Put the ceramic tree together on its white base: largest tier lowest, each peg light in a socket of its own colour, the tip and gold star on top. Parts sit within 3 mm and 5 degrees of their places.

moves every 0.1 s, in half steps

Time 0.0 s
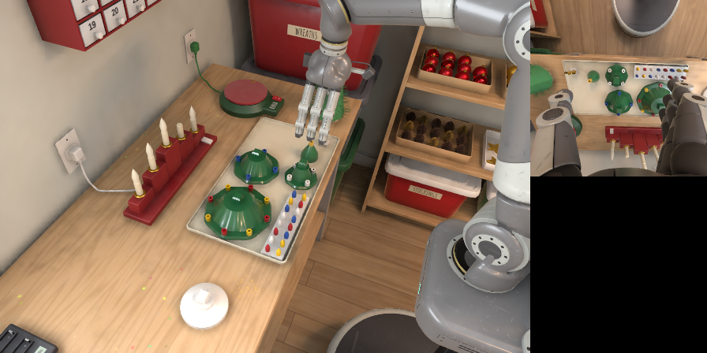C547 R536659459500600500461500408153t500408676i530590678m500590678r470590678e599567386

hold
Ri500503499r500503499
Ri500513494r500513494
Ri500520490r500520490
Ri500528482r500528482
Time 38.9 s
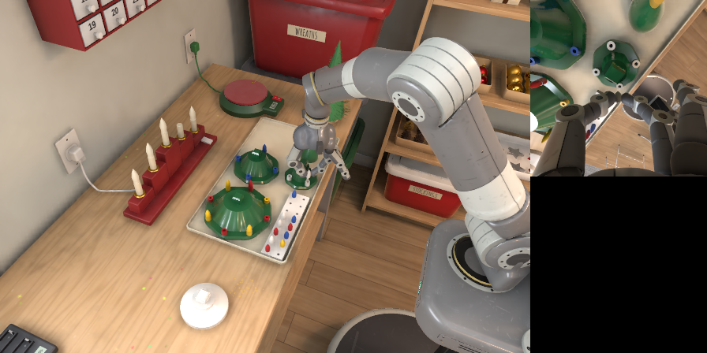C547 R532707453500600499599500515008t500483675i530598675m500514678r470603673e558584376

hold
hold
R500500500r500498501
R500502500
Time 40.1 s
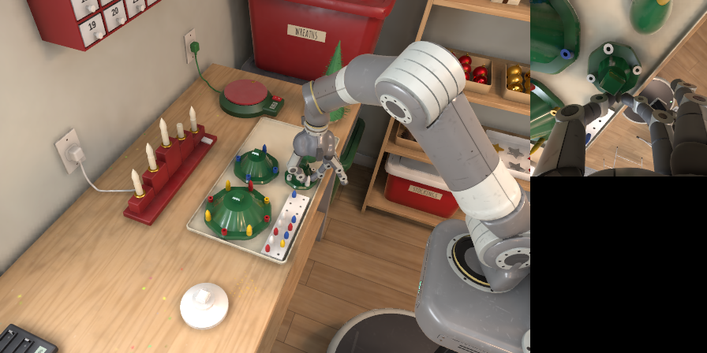C547 R533714455500600500599500517008t500483675i530595677m500514677r470600674e555586378

hold
R500500500t500504499m500495498
Rt500501500m500499500
Rt500498500m500501500
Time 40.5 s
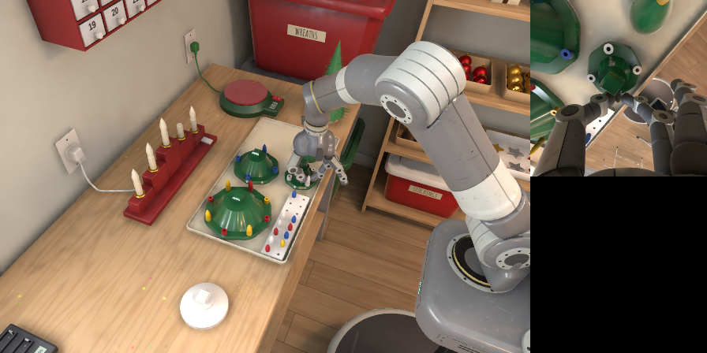C547 R533714455500600500599500517009t500482676i530595677m500515678r470600674e555586378

R500496500t500497500m500503500
R500484500500498500500t500496500m500503500
R496470494
R482460469500494500500i500511494m500503500r500509495
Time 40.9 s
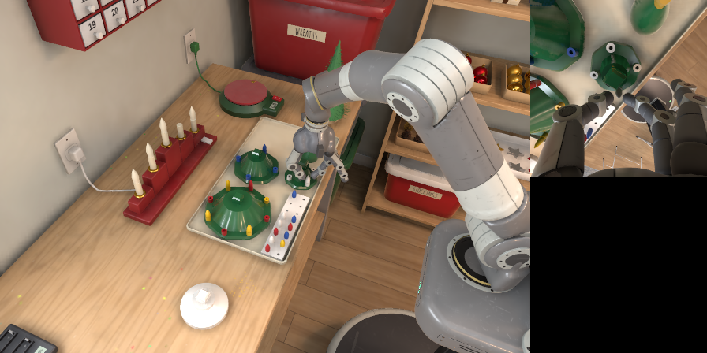C547 R532709453500600500598500518015t500479676i530595676m500517678r470600674e557585377

R465460440500490500500i500517491r500515491
R454478418500490500500i500519489m500502500r500519487
R448500410500488500500i500516489r500515489
R445514409500488500500i500512491r500510492
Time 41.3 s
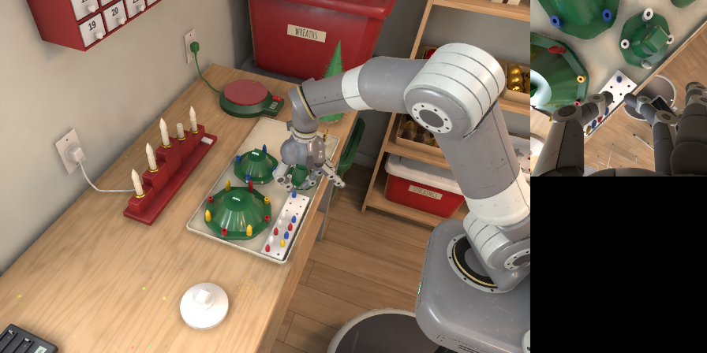C547 R522706436500600500596500526018t500478676i530616665m500519678r470619662e561580366

R448522412500488500500i500510492r500508493
R461534432500490500500i500507494r500504496
R476546457498494500500
R489542481498498500500r500503497
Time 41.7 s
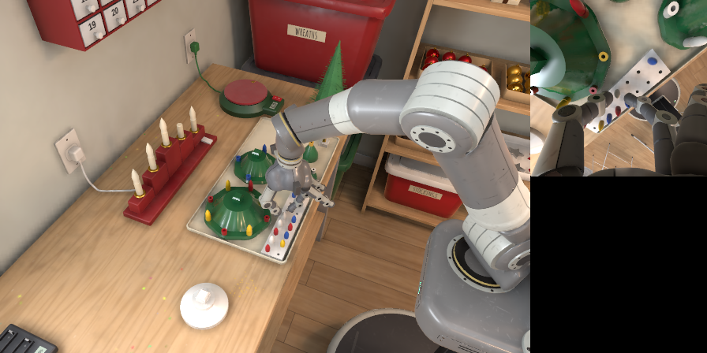C547 R514714423500600500595500532018t500478676i530622660m500519678r470621660e559583359

R498530496i500503497r500503497
R502514500i500504496r500503497
Rr500503497
hold
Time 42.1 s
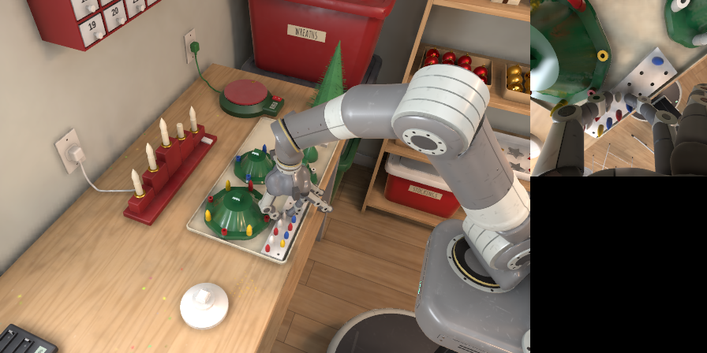C547 R514717422500600500595500532018t500478676i530622660m500519678r470620661e556584360

Rr500503497
Rt500504500i500503497m500496500r500505496
Rt500505500
R500500500500498500500m500495500
Rt500505500m500495500
